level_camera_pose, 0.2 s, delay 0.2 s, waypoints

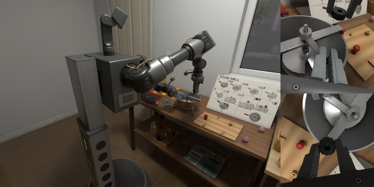R 411 428 997, 0 100 0, -3 0 100, 28. L 322 467 1003, 91 42 4, 4 0 -100, 6. Base. Camera 623, -1 41 91, 100 2 0
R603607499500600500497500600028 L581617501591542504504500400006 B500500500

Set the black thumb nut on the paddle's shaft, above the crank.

R597606508500600500486500599017 L581617501590543504504500400000 B500500501
